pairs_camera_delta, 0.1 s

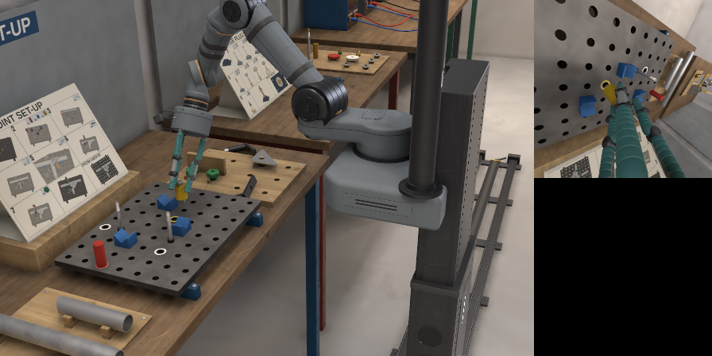R -230 18 1743, -21 98 -3, 55 9 -83, 37. Base. Camera 917, -4 -89 -45

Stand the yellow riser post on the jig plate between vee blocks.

position x=-20 y=+22 z=+0 rotation rx=-0.3 ry=+1.6 rz=+1.1 grip=-10 | base forward=+0 left=+0 turn_left=+0.0
